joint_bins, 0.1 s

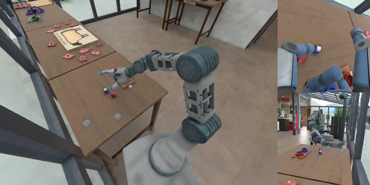R joints 70 -90 23 105 -31 11 64, 543 182 112, 34 67 -66, 90 -44 1, 67, tips 0 -43 158, 93 0 158, 0 43 157, 24 0 98. Torso joints 486. Base. Camera 12 143 651, 59 -16 -79, -26 -96 0

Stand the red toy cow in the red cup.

129 125 127 133 127 125 124 107 128 128 128 128 128 128 128 128 128 128 128 128 128 128 128 128
